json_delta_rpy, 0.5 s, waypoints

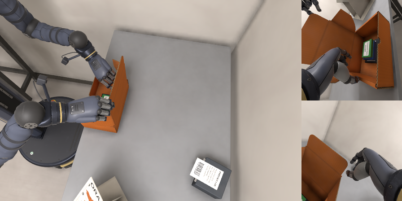R 563 -75 1093, 41 30 -86, 83 26 49, 14, tips 15 26 125, 15 67 125, 6 44 74, -10 40 66, -21 39 60. L 492 124 901, 41 8 -91, -57 81 -18, 47, tips 13 -5 124, 15 -90 125, 6 -43 74, -10 -40 66, -21 -39 60. Base. Camera 739 -309 1732, -5 41 -91, 98 18 2

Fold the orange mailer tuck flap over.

{"right": {"position": {"x": 2.3, "y": 56.3, "z": 50.0}, "rotation": {"roll": -3.2, "pitch": 7.9, "yaw": -15.5}, "thumb": {"thumb_x": -0.1, "thumb_y": -0.2, "thumb_z": -0.7}, "index": {"index_x": -0.4, "index_y": 0.2, "index_z": -0.1}, "middle": {"middle_x": -0.1, "middle_y": -0.7, "middle_z": 0.0}, "ring": {"ring_x": 0.0, "ring_y": 0.1, "ring_z": 0.5}, "little": {"little_x": 0.4, "little_y": -0.7, "little_z": 0.0}}, "left": {"position": {"x": 0.8, "y": 0.2, "z": -7.3}, "rotation": {"roll": -0.9, "pitch": 0.0, "yaw": -0.2}, "grip": 0.45, "thumb": {"thumb_x": 6.0, "thumb_y": -3.6, "thumb_z": 0.9}, "index": {"index_x": -0.3, "index_y": -0.6, "index_z": 0.0}, "middle": {"middle_x": 0.0, "middle_y": 0.0, "middle_z": -0.7}, "ring": {"ring_x": -0.1, "ring_y": -0.2, "ring_z": -0.5}, "little": {"little_x": 0.2, "little_y": -0.4, "little_z": -0.4}}}
